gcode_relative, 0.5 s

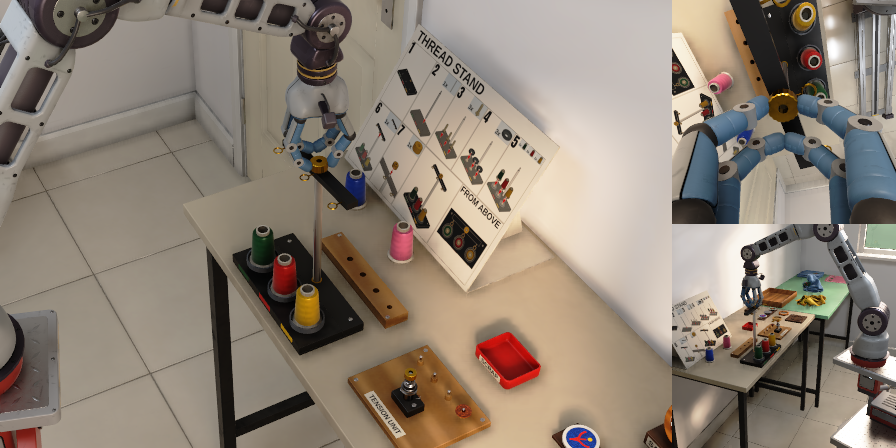R 465 -555 277, 0 -1 -100, -7 100 -1, 21, tips 18 -19 146, 18 18 146, -18 5 141, -18 -5 141. Camera -892 -281 1363, 73 -17 -66, -20 -98 3

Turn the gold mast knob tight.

G91 G1 X-6.6 Y-14.2 Z-0.3 A0.1 B-0.1 C-53.1 S6.0
M100 (thumb) 0.0 -9.6 5.6
M100 (index) 0.0 12.2 7.6
M100 (middle) 0.0 12.7 7.7
M100 (ring) 0.0 -12.5 7.2
